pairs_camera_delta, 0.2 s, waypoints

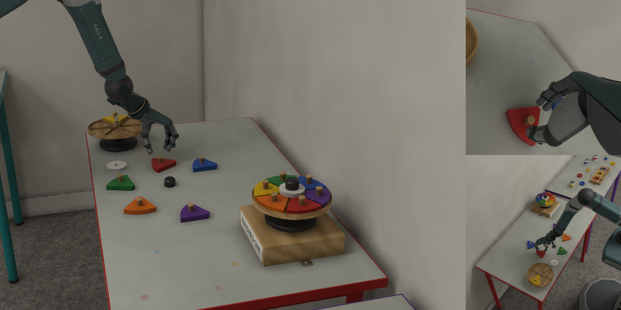R -214 -21 1745, -1 91 41, 85 -21 49, 38, tips 15 20 124, 24 73 125, 7 74 125. Base. Camera 761, 0 -91 -41

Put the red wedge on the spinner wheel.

position x=+1 y=+1 z=-1 rotation rx=-0.1 ry=+0.2 rz=-0.2 grip=-1 thumb thumb_x=+0 thumb_y=+0 thumb_z=+0 index index_x=+0 index_y=+0 index_z=+0 middle middle_x=-1 middle_y=+1 middle_z=+0 | base forward=+0 left=+0 turn_left=+0.0
